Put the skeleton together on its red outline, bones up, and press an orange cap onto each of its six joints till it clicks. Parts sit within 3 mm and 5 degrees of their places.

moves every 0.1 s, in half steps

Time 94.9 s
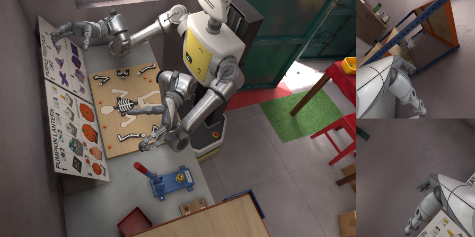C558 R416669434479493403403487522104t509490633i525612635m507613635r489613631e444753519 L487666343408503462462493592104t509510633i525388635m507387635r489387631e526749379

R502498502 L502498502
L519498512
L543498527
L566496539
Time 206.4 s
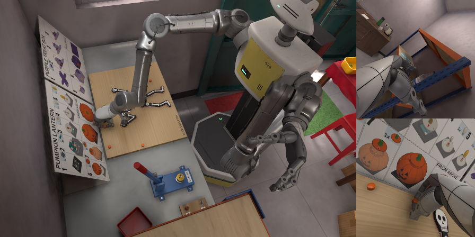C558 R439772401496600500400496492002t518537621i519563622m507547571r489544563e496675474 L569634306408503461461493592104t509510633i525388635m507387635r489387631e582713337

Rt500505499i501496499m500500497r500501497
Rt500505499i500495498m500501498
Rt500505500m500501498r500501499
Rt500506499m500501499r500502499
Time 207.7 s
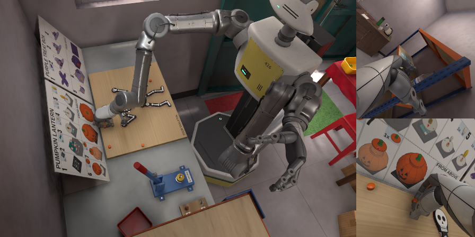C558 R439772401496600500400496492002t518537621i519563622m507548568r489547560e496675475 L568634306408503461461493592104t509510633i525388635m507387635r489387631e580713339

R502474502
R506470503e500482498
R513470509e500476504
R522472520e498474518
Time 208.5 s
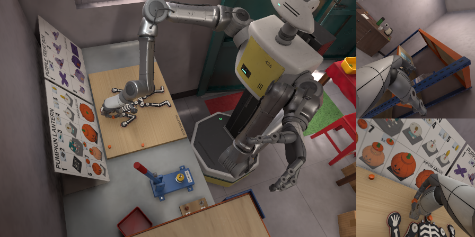C558 R450763412495600499400495492002t518537621i519563622m507548568r489547560e495664488 L568634306408503461461493592104t509510633i525388635m507387635r489387631e580713339

R555504550t500506498i501494498e498496538
R539506534t500506498e499498524
R522504520t500506499
R511500509t500506499
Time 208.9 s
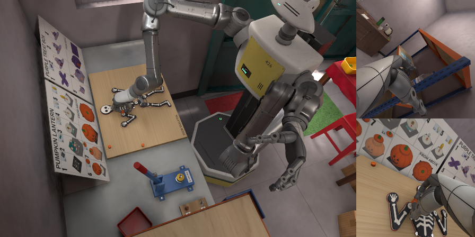C558 R459764420495600499400495492002t518537621i519563622m507548568r489547560e494663495 L568634306408503461461493592104t509510633i525388635m507387635r489387631e580713339

R506500503t500506499
Rt500507498
Rt500507498i501493498
Rt500507498
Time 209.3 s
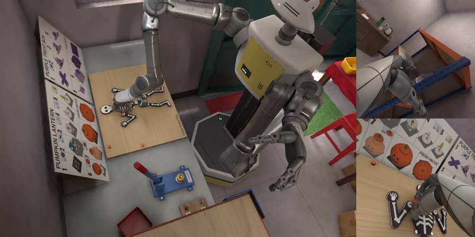C558 R459765420496600500400496492002t518538622i519563623m507548568r489547560e494663495 L568634306408503461461493592104t509510633i525388635m507387635r489387631e580713339

Rt500505498i501494498
Rt500503499i501496498r500499501
Rt499502499i500497498m500500502r500499502
Rt499502499m500500503r500499503
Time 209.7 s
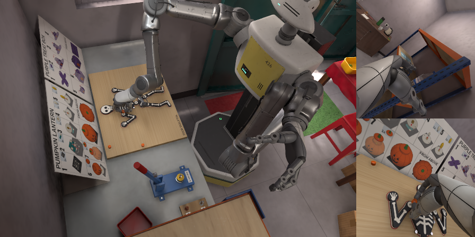C558 R459765420496600500400496492002t517537622i519563623m507548568r489546561e494663495 L568634306408503461461493592104t509510633i525388635m507387635r489387631e580713339

Rt499503499r500499502
R502502502t499503499m500500502r500499502
R502506502
R502510500
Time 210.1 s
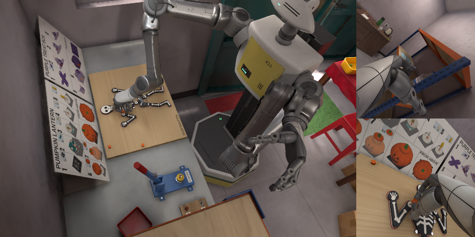C558 R459765420496600500400496492003t517537622i519563623m507548571r489545564e494663495 L568634306408503461461493592104t509510633i525388635m507387635r489387631e580713339

R502512500500498502500
R502512500
R502510502
R502506500
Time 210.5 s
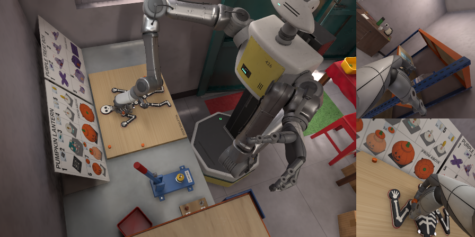C558 R459768420495600500400495491003t517537622i519563623m507548571r489545564e494666495 L568634306408503461461493592104t509510633i525388635m507387635r489387631e580713339

R502506500
Rt499503499i500497499m500500501
R502502502t499503499
Rt499503499
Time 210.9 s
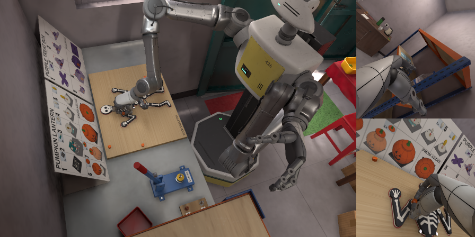C558 R459769420495600500400495491003t517537622i519563623m507548572r489545564e494667495 L568634306408503461461493592104t509510633i525388635m507387635r489387631e580713339

Rt499503499
Rt499503499
Rt499503499
Rt499503499
Rt499503500
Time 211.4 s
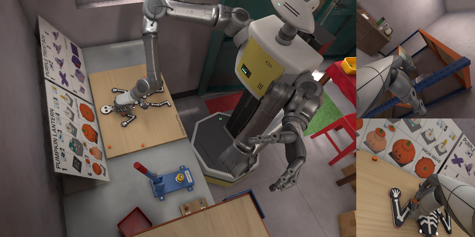C558 R459769420495600500400495492003t517537622i519563623m507548572r489545564e494667495 L568634306408503461461493592104t509510633i525388635m507387635r489387631e580713339

Rt499503500
Rt499503499
Rt499502499i500498499
Rt500501500i500499500
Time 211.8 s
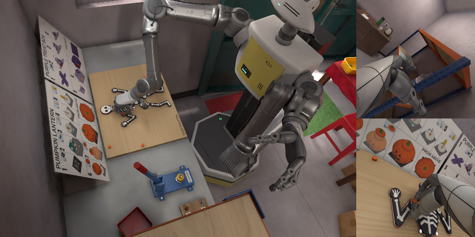C558 R459769420495600500400495492003t517537622i519563623m507548572r489545564e494667495 L568634306408503461461493592104t509510633i525388635m507387635r489387631e580713339

Rt500499500i500501500
hold
Rt500499500i500501500
Rt500499500i500501500
Rt499497500i499503500
hold
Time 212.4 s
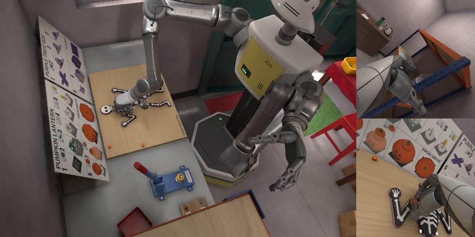C558 R459769420495600500400495492006t517535622i519566623m507548572r489545564e494667495 L568634306408503461461493592104t509510633i525388635m507387635r489387631e580713339

Ri500503500m500499503r500499503
Rm500499505r500499505
R502496500i500501500m500499506r500499505
R502488500r500499504
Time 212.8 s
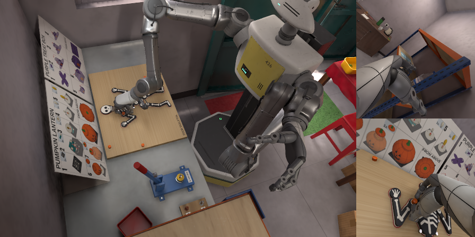C558 R459769420495600500400495492009t517533622i518569623m507547576r489544567e494667495 L568634306408503461461493592104t509510633i525388635m507387635r489387631e580713339

R502482500m500500503
R502480502492500499500r500500502
R504484504486500499500
R504490504486500499500
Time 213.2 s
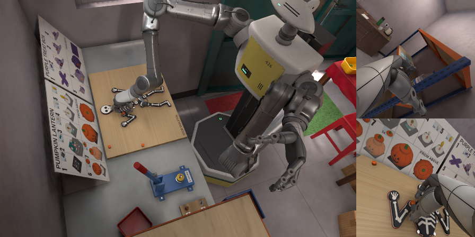C558 R460766420496600495400495492009t517533622i518569623m507547580r489544571e494666499 L568634306408503461461493592104t509510633i525388635m507387635r489387631e580713339

R502494504488500499500e500502516
R502496502
hold
hold
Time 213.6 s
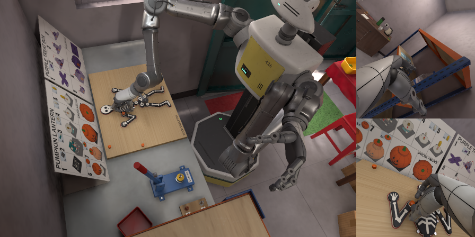C558 R460765420496599489400496492009t517533622i518569623m507547580r489544571e494665501 L568634306408503461461493592104t509510633i525388635m507387635r489387631e580713339

Rt500502500i500499500
Rt501505500i500496500
hold
Rt501505500i501496500
Rt501505500i501496500
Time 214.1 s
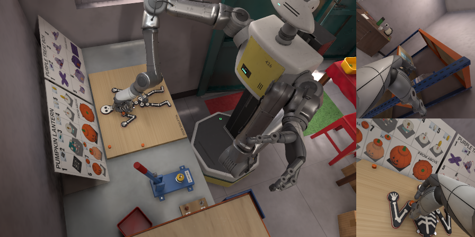C558 R460765420496599489400496492002t517537622i519565623m507547580r489544571e494665501 L568634306408503461461493592104t509510633i525388635m507387635r489387631e580713339

Rt501505500i501496500
Rt501505500i500496500
Rt501505500i500496500
Rt501504500i500496500
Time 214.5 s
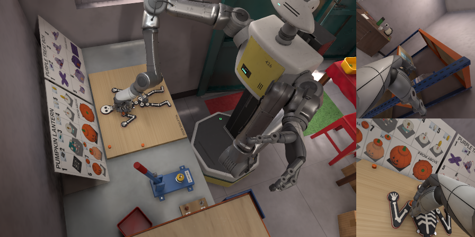C558 R460765420496599489400496492000t518543622i519561623m507547580r489544571e494665501 L568634306408503461461493592104t509510633i525388635m507387635r489387631e580713339

Ri500496500
Rt500501500i500498500
R502502500t500504499i500497499m499500499r500500499
R502508500i501497498m500500497r500500497
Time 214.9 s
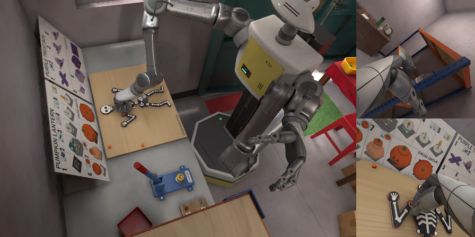C558 R460766420496599489400496492000t519545623i519559624m507547580r489544571e494666501 L568634306408503461461493592104t509510633i525388635m507387635r489387631e580713339

R502514500m500500497
R502518500m500500497r500500497
R502526502t500504499i500496499m500500497r500501497
R502534502t501507498i501493498m500500497
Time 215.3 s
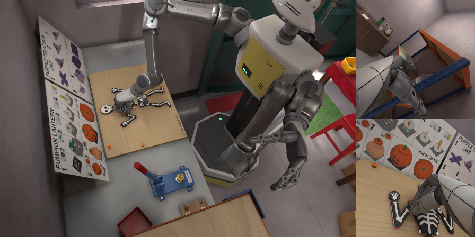C558 R460767420495599489400494492000t519546621i520558622m507547575r489544567e494668501 L569634307408502461461493592104t509510633i525388635m507387635r489387631e581713339

R502534502t501508498i501492498m500500497r500500497
R502536502t501508498m500500497r500501497
Rt501508498i501493498m500500497
Rt501509498m500500497r500501497
hold
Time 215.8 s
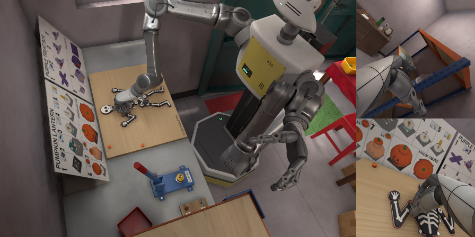C558 R460768420495599488400494492000t519545620i520557621m507547571r489546562e494669501 L569634307408502461461493592104t509510633i525388635m507387635r489387631e581714339

Rt501509499m500501497r500501498
hold
hold
R504512502t500507500i500495500m500500501
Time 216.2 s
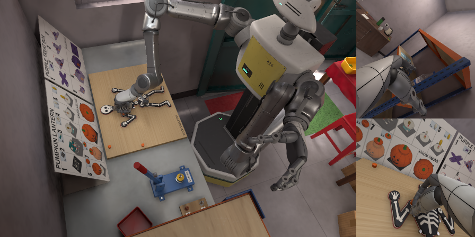C558 R460768420496599488400495492000t519546620i520557621m507548568r489546561e494669501 L569634307408502461461493592104t509510633i525388635m507387635r489387631e581714339

R504492504t499498501i499503501m500499505r500498504e502484502
R509476513t498488502i499510502m500499509r500499506e503476506
R517464526502500500500t497485501i498513502m500500506r500497508e505468525
R531458552i499510501m500500503r500499507e508470541
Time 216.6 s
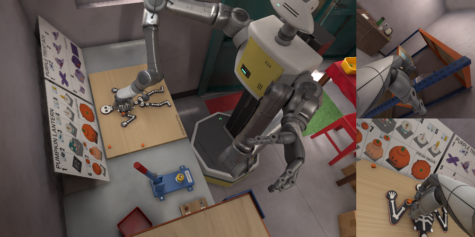C558 R461764422496599489400496492004t517537622i519566623m507547576r489545567e494664504 L568634306408503461461493592104t509510633i525388635m507387635r489387631e580713339

R540468575504500500500i499505500m500500502e512472562
R549476590506500501500m499500504r500500502e516478574
R556488600506500499500
R557494605506500499500e526508599
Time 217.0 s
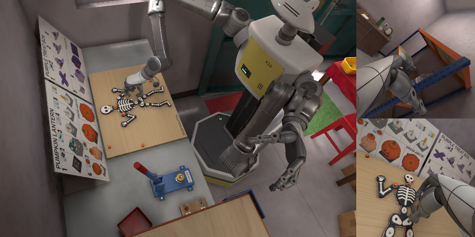C558 R472758443496600493400495492012t516531622i518571624m506547579r489544571e498659521 L568634306408503461461493592104t509510633i525388635m507387635r489387631e580713339

R557498607506500501500
R559506609506500501500
R559514607506500499500
R552518594506500499500e540520579
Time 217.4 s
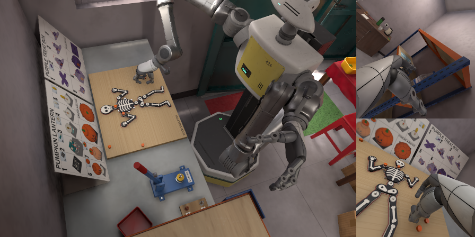C558 R484760466495600497401495491012t516531622i518571624m506547580r489544571e506662542 L568634307408503461461493592104t509510633i525388635m507387635r489387631e581713339

R546522581
R536522562504502498500
R524518543
R514510522502500500500
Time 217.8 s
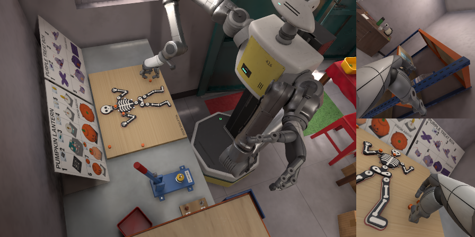C558 R490764478496600499400496492012t516531622i518571624m506547580r489544571e512665553 L568634307408503461461493592104t509510633i525388635m507387635r489387631e581713339

R509504509
hold
hold
R502498500
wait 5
R502498496
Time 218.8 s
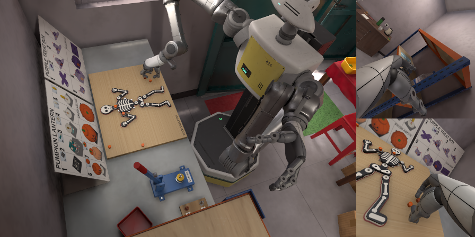C558 R490765479495600499400495492012t516531622i518571624m506547580r489544571e513665554 L568634307408503461461493592104t509510633i525388635m507387635r489387631e581713339

hold
hold
hold
R502504500
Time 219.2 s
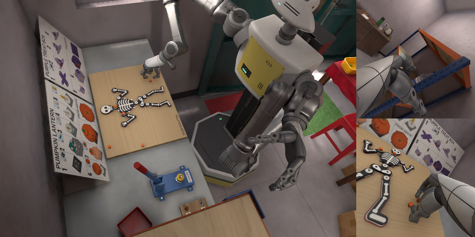C558 R490765479495600499400495492012t516531622i518571624m506547580r489544571e513665554 L568634307408503461461493592104t509510633i525388635m507387635r489387631e581713339

R502512498
R502518498
R502520498502500500500
R502520498
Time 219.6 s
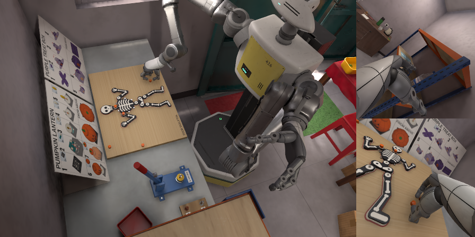C558 R490769478495600500400495492012t516531622i518571624m506547580r489544571e511668552 L568634307408503461461493592104t509510633i525388635m507387635r489387631e581713339

R502518498
R502514500
R504510500
R502506500
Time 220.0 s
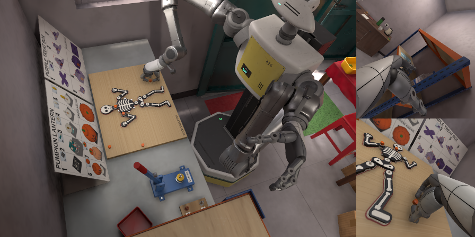C558 R490772478495600500400495492012t517531622i518572623m506547580r489544571e510670551 L568634307408503461461493592104t509510633i525388635m507387635r489387631e581713339

hold
Ri500499500
Rt500502501i500497500
Rt501504501i501496501
hold
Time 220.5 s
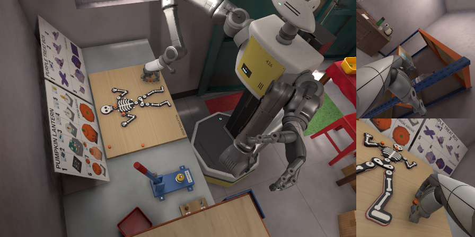C558 R490772478495600500400495492012t516531622i518571624m506547580r489544571e510670551 L568634307408503461461493592104t509510633i525388635m507387635r489387631e581713339

Ri501495500
Rt501505500i501494499
hold
Rt501505500i500494500
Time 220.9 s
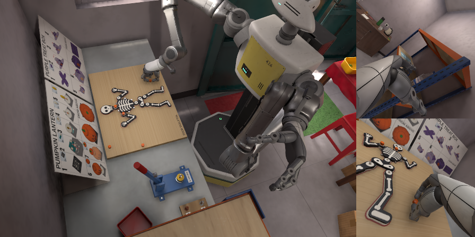C558 R490772478495600500400495492006t517534622i519567624m506547580r489544571e510670551 L568634307408503461461493592104t509510633i525388635m507387635r489387631e581713339

Ri500495500
Rt501504500
Rt500500501i500499500
Rt500503499i500497499r500500499
Rt500506498i501494497m500500497r500500497
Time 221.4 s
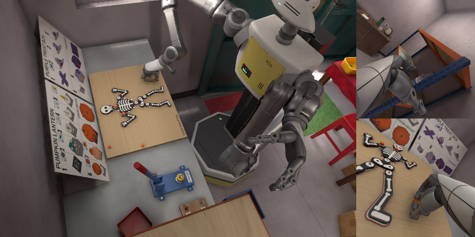C558 R490772478495600500400495492003t517537622i519565623m506547580r489543571e510670551 L568634307408503461461493592104t509510633i525388635m507387635r489387631e581713339

Rt500507498i501492497
R504504500t500506498m500500496r500500497
Rt500506499i501494498m500500497r500500497
Rt500506499m500500497r500500497
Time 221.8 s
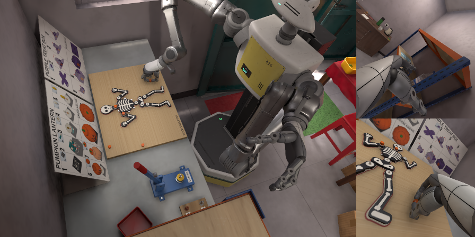C558 R490772478495600500400495492001t518538621i519563623m506547576r489544568e510670551 L568634307408503461461493592104t509510633i525388635m507387635r489387631e581713339

Rt500506499m500500497r500500497
hold
Rt500506499m500500497r500501497
R504500500
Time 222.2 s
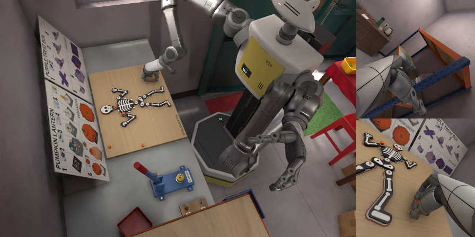C558 R490772478495600500400495492001t518538621i519564623m507547571r489544563e510670551 L568634307408503461461493592104t509510633i525388635m507387635r489387631e581713339

R504492500t500506499m500500497r500501497
R502484500
R502474500t500505498m500501498r500501498
R501468492t500503499i501496499r499502499e500476498
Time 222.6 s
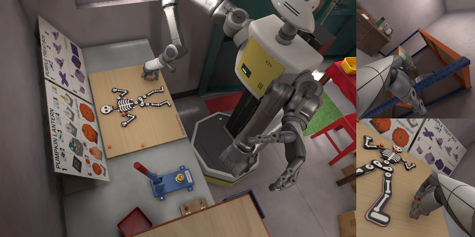C558 R490768478495600500400495492001t518538622i519564623m507547569r489545561e511669552 L568634307408503461461493592104t509510633i525388635m507387635r489387631e581713339

R498468480t500502499i501497499m500501501r500501501
R493474455t500502499i500497499m500500502r500500502
R487482428m500500503r500499503
R483488410t500503499
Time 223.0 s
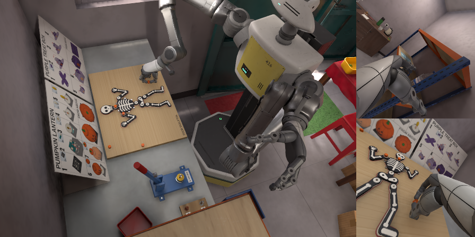C558 R488764467496600500400496492002t518538622i519564623m507548571r489545563e507666545 L568634307408503461461493592104t509510633i525388635m507387635r489387631e581713339

R484494404e452506406
R487498414t500504499i501496499e461506415
R491502437t500503499i501497499e473508435
R494502463e484506458
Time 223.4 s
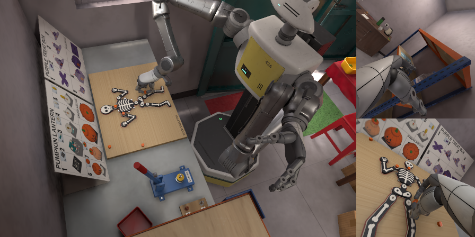C558 R485764452496600500400496492002t518538622i519564624m507548571r489545564e499668528 L568634306408503461461493592104t509510633i525388635m507387635r489387631e580713339

R498500482t500503499
R501500494
hold
hold
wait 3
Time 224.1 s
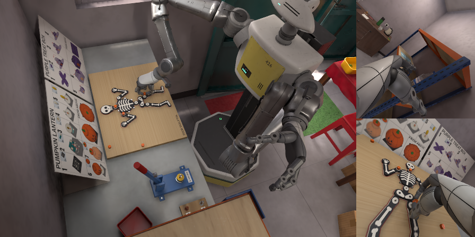C558 R484764449495600500400495492002t518538622i519564624m507548572r489545564e498668525 L568634306408503461461493592104t509510633i525388635m507387635r489387631e581713339

R502502500
R502508500
R502512500
R504512500498500500500
